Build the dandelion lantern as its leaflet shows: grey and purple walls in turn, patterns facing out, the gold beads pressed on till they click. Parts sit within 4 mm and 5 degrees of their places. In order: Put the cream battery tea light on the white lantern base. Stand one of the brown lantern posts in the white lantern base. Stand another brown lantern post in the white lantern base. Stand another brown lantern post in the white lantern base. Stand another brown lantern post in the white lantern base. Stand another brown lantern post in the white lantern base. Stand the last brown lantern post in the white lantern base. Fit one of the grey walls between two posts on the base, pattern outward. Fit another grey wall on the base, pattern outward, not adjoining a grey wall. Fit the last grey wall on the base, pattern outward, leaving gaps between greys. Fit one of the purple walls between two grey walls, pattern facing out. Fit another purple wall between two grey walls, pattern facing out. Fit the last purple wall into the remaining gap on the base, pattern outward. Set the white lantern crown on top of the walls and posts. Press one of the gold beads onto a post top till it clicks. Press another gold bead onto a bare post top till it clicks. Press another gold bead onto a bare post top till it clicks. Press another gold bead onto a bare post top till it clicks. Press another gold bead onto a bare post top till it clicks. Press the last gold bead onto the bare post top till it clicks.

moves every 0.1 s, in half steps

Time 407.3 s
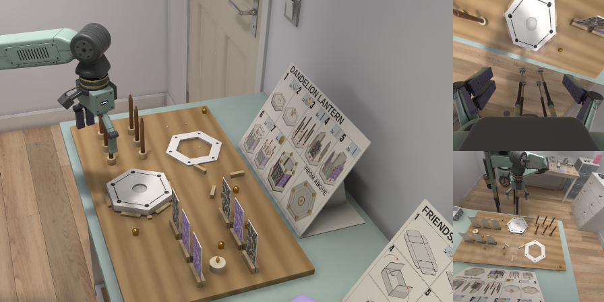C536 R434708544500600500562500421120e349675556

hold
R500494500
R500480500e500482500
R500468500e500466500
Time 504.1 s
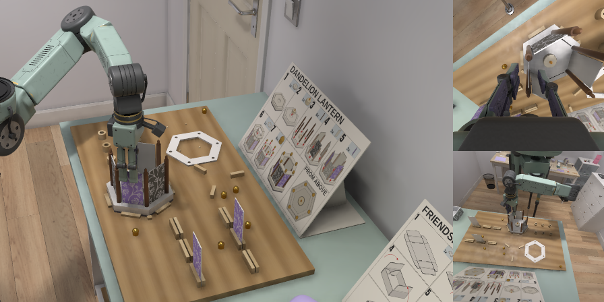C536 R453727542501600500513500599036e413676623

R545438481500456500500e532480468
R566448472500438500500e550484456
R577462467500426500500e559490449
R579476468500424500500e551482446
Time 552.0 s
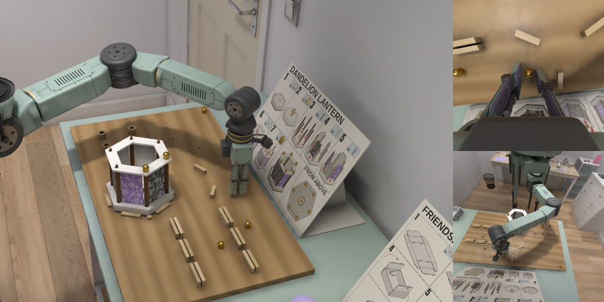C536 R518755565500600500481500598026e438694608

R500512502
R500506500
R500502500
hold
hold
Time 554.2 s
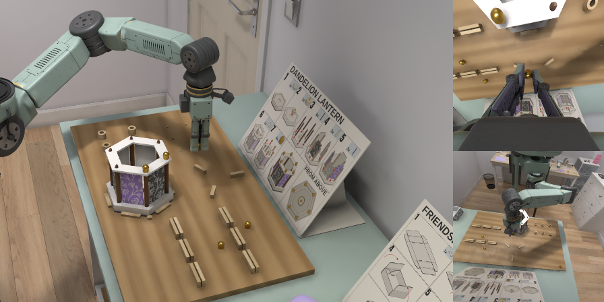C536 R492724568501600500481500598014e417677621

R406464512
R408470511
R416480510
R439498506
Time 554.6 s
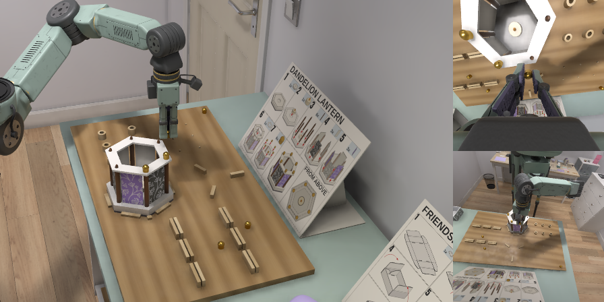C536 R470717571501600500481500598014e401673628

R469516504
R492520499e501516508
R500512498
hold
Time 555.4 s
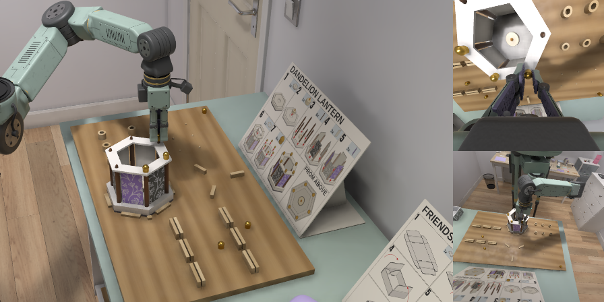C536 R466721571500600500481500598014e399676630

R500514500
R500516500
R500518500
R500522500
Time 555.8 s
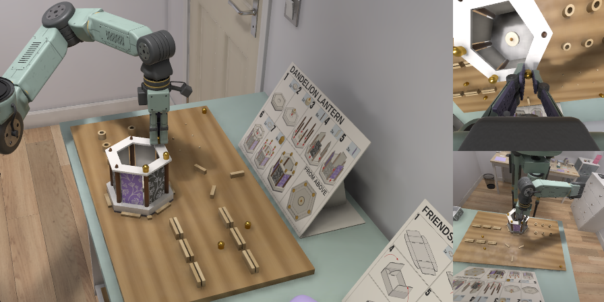C536 R466722571501600500481500598014e399677630

R500526502
R500526502
hold
R500514502
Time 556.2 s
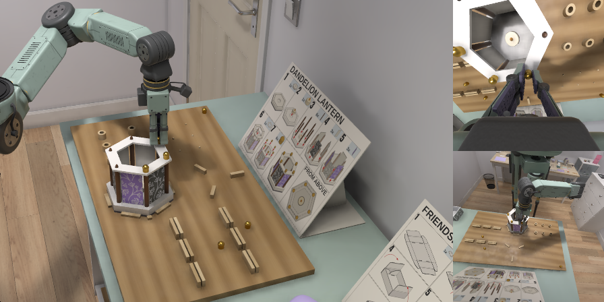C536 R466723571501600500481500598014e399677630

R500504502
R500498502
R500494500
R500494500
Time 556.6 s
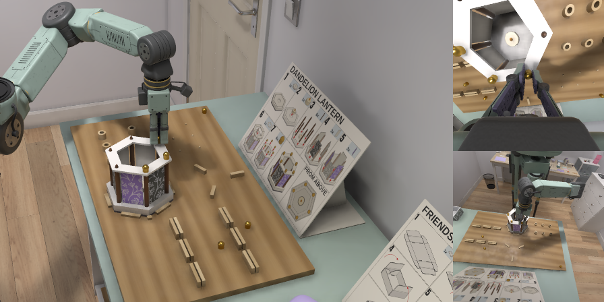C536 R466723571501600500481500598013e399677630

R500496500
hold
hold
R500504500
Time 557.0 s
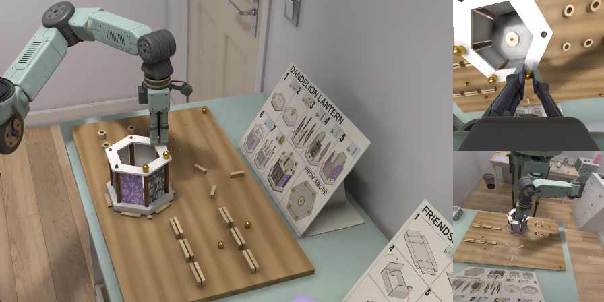C536 R466722571500600500481500598013e399676630

R500508500
hold
hold
R498502500
hold
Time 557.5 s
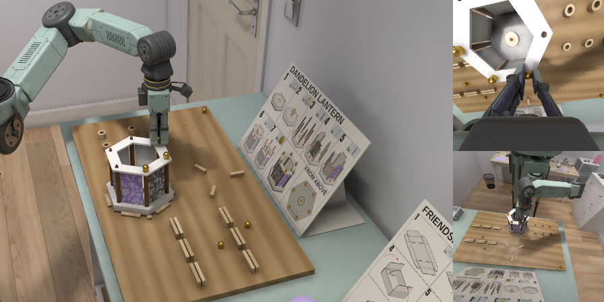C536 R466723571501600500481500598013e399677630

R500502500500500500520
hold
hold
hold
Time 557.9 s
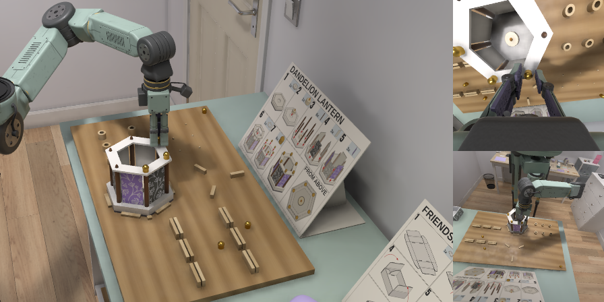C536 R466723571501600500481500598030e399677630

hold
hold
R500496500
R500472498
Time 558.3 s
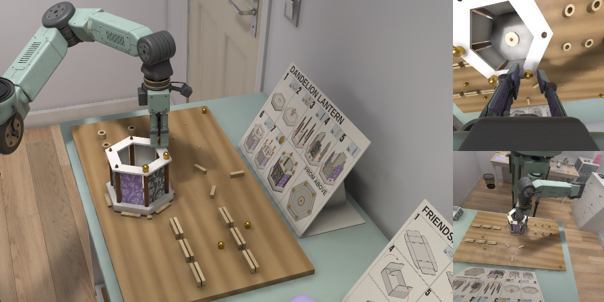C536 R466722571500600500481500598034e399677630

R505450493
R527456463
R549480432
R559502417
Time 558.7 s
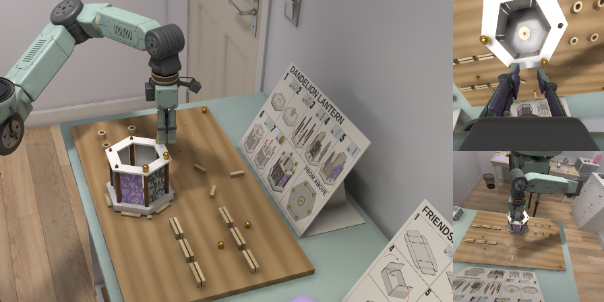C536 R472715564500600500481500598034e407671624

R561512415
R561518417e590516445
R559522419e591538447
R559530417e584532440
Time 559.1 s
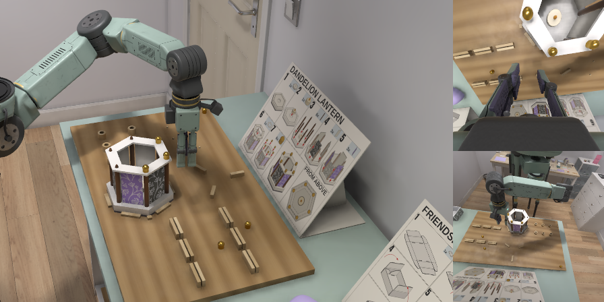C536 R486719543500600500481500598034e426673612

R557534416
R557536418
R556542422
R552550426
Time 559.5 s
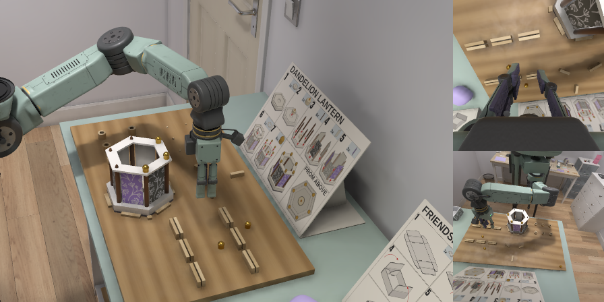C536 R497726527500600500481500598034e441677597

R549556430
R546566437
R539574448
R524572467
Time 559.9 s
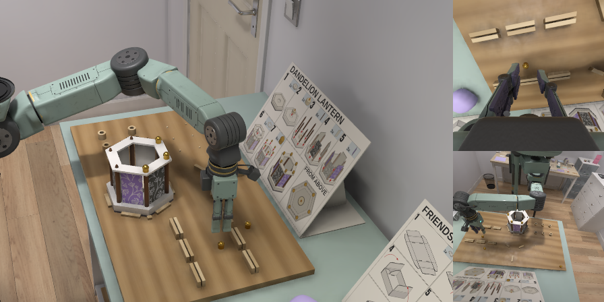C536 R507740513500600500481500598034e450684583

R512558483
R504532497500500500500
hold
R500502500
hold
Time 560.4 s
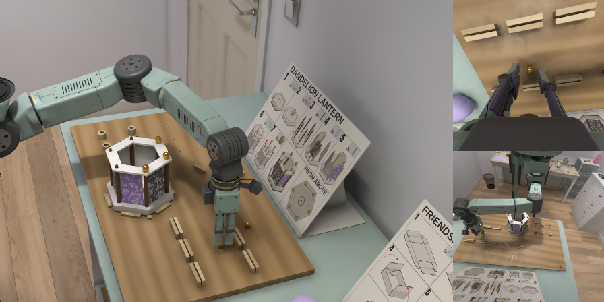C536 R508748511500600500481500598034e452688582

R500502502500500500492
R501514504
R501528504
R501532504
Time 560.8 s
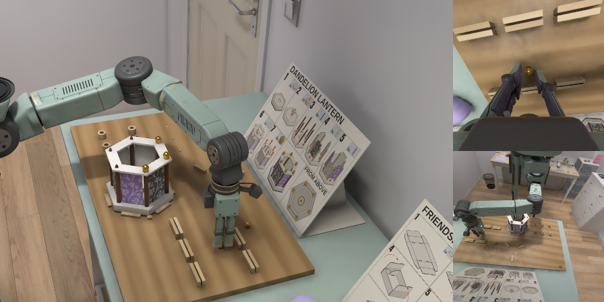C536 R509752512500600500481500598026e452690582

R500528502
R500520500
R500514500
hold
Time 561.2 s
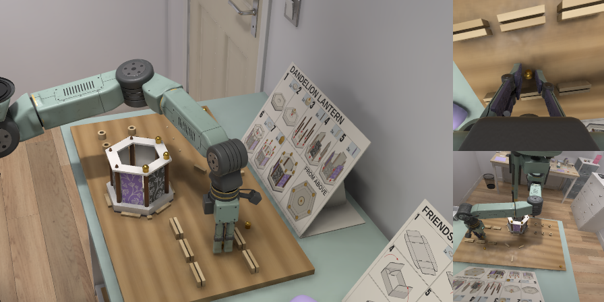C536 R509756512500600500481500598026e453692583

hold
hold
R500500500500500500487
hold
hold
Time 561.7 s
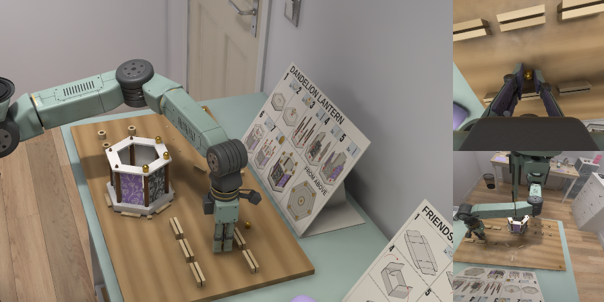C536 R509756512500600500481500598020e453692583

hold
hold
hold
R500486500
R500460500
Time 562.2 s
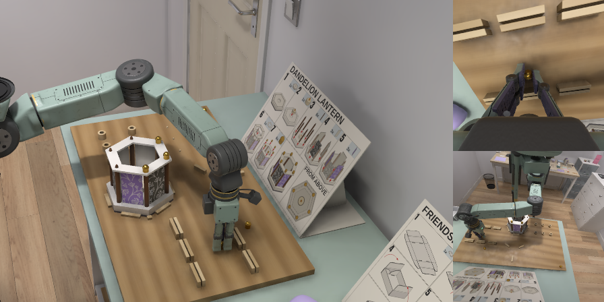C536 R509755512500600500481500598014e453692583

R494434503
R483418508
R466412516
R449420524
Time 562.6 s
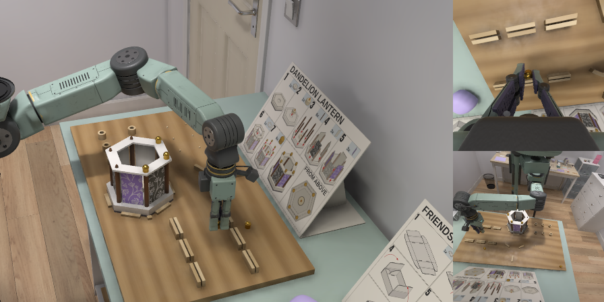C536 R505738514500600500481500598014e449683585

R435434532e463468550
R425442537
R421452538
R416458540
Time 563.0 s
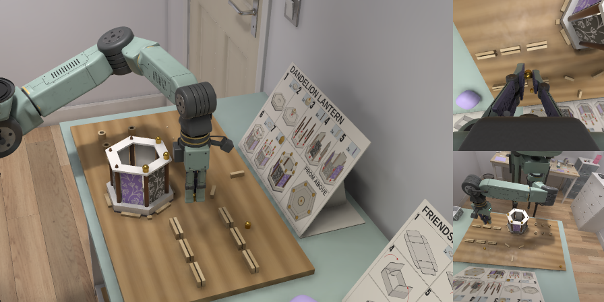C536 R489725521501600500481500598014e440675596

R414464542
R412468541
R412472541
R412478541
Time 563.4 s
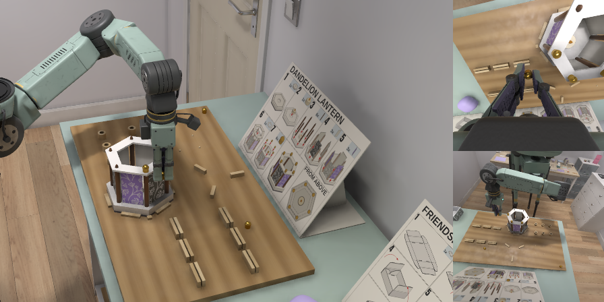C536 R473719529501600500481500598014e427671609

R410482543e441500553
R408486545e439506553
R414494542e442510547
R423506537
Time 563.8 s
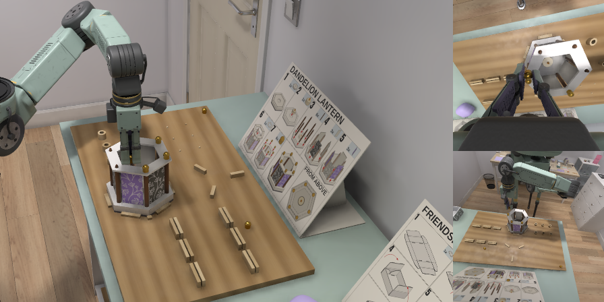C536 R451715540501600500481500598014e414671620

R444518527
R474526513
R496524501
hold
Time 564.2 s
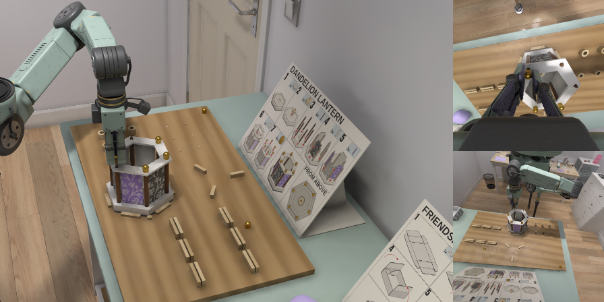C536 R444719543500600500481500598014e408674625

hold
R500500500
hold
R500504500500500500493
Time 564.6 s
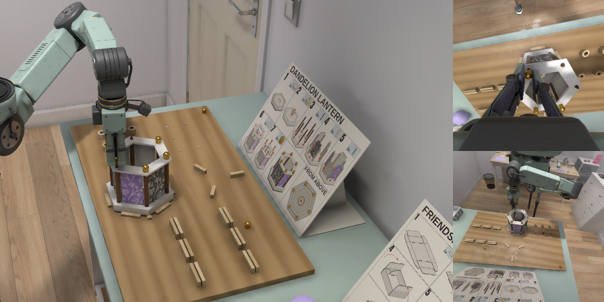C536 R444720543500600500481500598014e409674625

R500508500500500500493
R500512500500500500493
R500514500
R500516500
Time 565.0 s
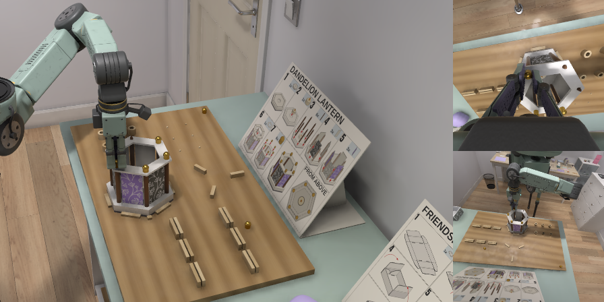C536 R444722543500600500481500598014e409675625

R500516500
R500518502
R500524502
R500526502
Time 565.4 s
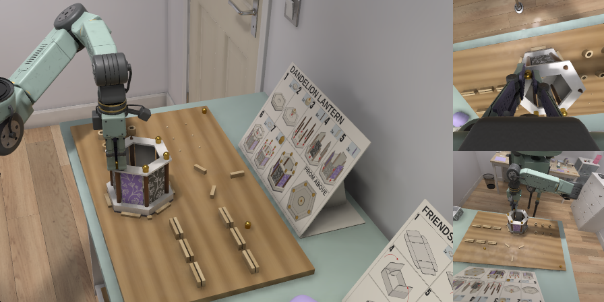C536 R444723543500600500481500598014e409675625

hold
R498516500
R498506500
R500498500
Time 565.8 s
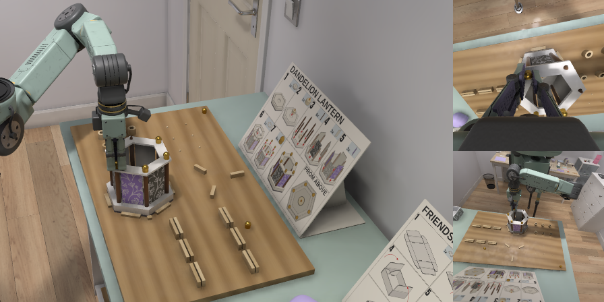C536 R444723543500600500481500598013e409675625

R500492500
R500490500
hold
hold
hold
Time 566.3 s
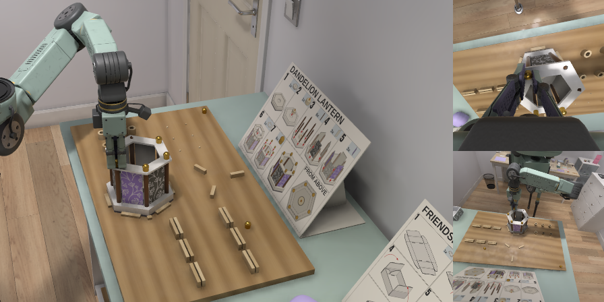C536 R444722543500600500481500598013e409675625

R500506500
R500512500
hold
hold
